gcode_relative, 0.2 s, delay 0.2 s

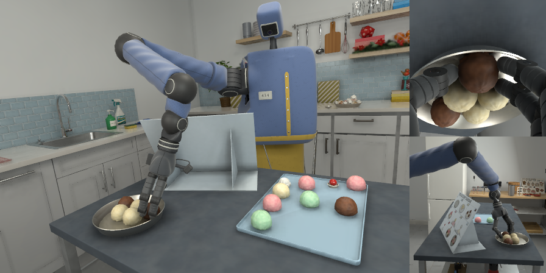R 825 -384 32, 19 -32 -93, 97 20 13, 45, tips 0 -35 177, 15 32 178, -15 33 178. Camera 1425 -34 371, -94 -26 -20, -25 96 -9

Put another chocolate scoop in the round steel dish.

G91 G1 X0.0 Y3.6 Z8.0 A0.1 B0.0 C0.4 S48.8
M100 (index) 0.0 1.3 -0.2
